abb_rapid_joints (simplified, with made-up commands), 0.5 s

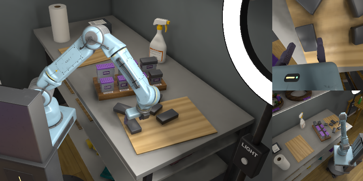R joints 73 39 -29 100 13 77 1, 92 -482 61, 27 21 -94, 63 -78 0, 67. Torso joints 586. Base. Camera -869 -665 936, 79 17 -59, 23 -97 3
MoveAbsJ [72.5,39.1,-28.9,99.7,13.2,77.4,0.7], v10, fine, tool0;
g_MoveTo 66.6;
Set_torso [586.0];
Set_base [0.0,0.0,0.0];

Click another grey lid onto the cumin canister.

MoveAbsJ [72.9,41.4,-28.3,100.7,16.0,74.2,0.0], v50, fine, tool0;
